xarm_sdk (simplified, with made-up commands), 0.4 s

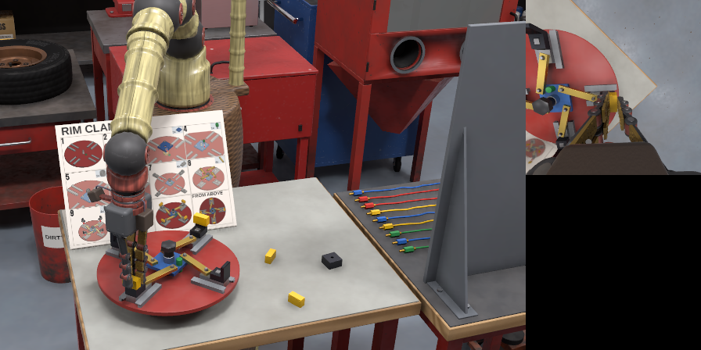R 748 -335 122, 0 0 -100, 66 -75 1, 14. Base. Camera 2006 -618 1041, -81 36 -47, 39 92 4
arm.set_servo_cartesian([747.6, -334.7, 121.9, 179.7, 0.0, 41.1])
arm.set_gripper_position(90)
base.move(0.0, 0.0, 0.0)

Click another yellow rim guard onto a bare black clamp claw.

arm.set_servo_cartesian([746.2, -334.3, 108.9, 179.7, 0.0, 41.1])
arm.set_gripper_position(46)
